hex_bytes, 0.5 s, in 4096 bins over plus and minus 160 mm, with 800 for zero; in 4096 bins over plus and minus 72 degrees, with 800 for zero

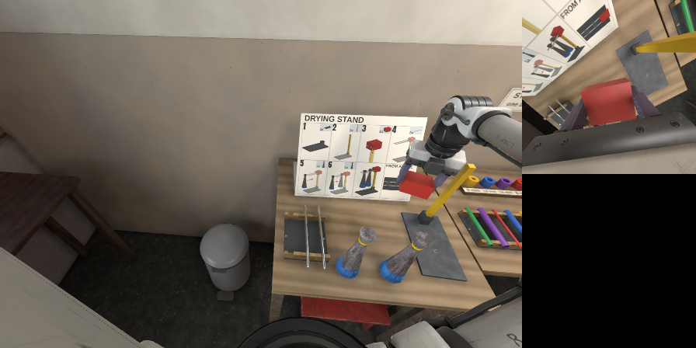R 431 477 436, 2 100 2, 90 -1 -44, 70. Base. Camera 685, 0 71 70, 100 0 0

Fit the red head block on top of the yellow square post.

89483166A7BA810A4474C800800800
